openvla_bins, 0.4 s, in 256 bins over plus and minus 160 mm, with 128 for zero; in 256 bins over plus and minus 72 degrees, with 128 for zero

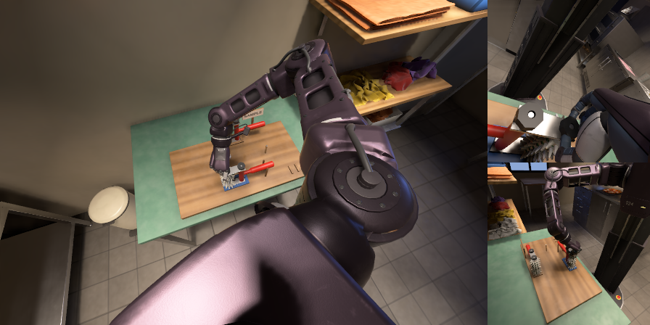R -63 34 630, 0 47 88, -10 88 -47, 11, tips 13 23 90, 16 56 91, 6 38 53, -9 36 47, -18 35 43. Base. Head -39 62. Camera 714, 0 -47 -88

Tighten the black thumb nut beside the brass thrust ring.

128 128 128 128 135 140 0 128 128 128 128 128 128 128 128 128 128 128 128 128 128 128 128 128 128 128 128
